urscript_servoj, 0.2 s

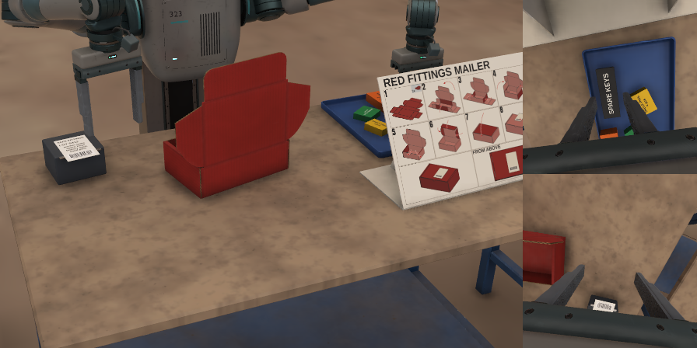R joints 117 38 -103 64 -73 103 -168, 705 -363 227, 0 0 -100, 24 -97 0, 100. L joints 123 61 -124 99 104 -84 33, 578 450 72, 0 0 -100, 1 -100 0, 53. Torso joints 584. Base. Camera 2156 -630 917, -81 33 -49, 38 93 1
servoj([2.0403, 0.6597, -1.7957, 1.1147, -1.2684, 1.7909, -2.9339]) # right
rq_move(56) # right
servoj([2.1499, 1.0679, -2.1580, 1.7238, 1.8237, -1.4633, 0.5676]) # left
rq_move(150) # left
set_torso([0.584])
set_base([0.000, 0.000, 0.0000])

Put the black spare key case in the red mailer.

servoj([2.0396, 0.6601, -1.7959, 1.1152, -1.2685, 1.7901, -2.9339]) # right
servoj([2.0517, 1.0947, -2.1205, 1.7461, 1.7623, -1.4200, 0.5831]) # left
